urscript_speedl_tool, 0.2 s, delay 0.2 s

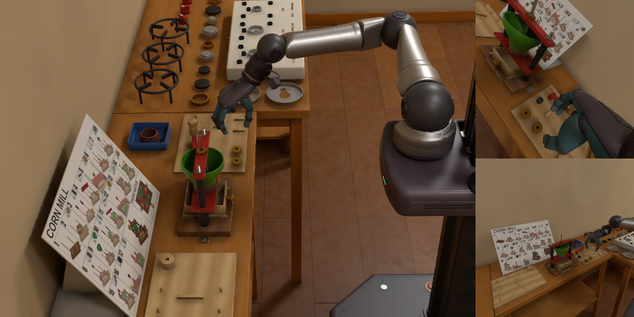R -66 1179 1600, 0 100 0, -95 0 -30, 47, tips 15 16 124, 24 78 126, 6 78 125, -9 40 65, -21 38 59. Base. Camera 1279, -3 63 78, 100 5 0

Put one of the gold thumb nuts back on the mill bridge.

speedl(in_tool([0.001, 0.000, 0.022, 0.00, 0.00, 0.00]), a=5)
rq_move(130)
set_thumb([0.000, 0.000, 0.000])
set_index([0.000, 0.000, 0.000])
set_middle([0.000, 0.000, 0.000])
set_ring([0.000, 0.000, 0.000])
set_little([0.000, 0.000, 0.000])
set_base([0.000, 0.000, 0.00])
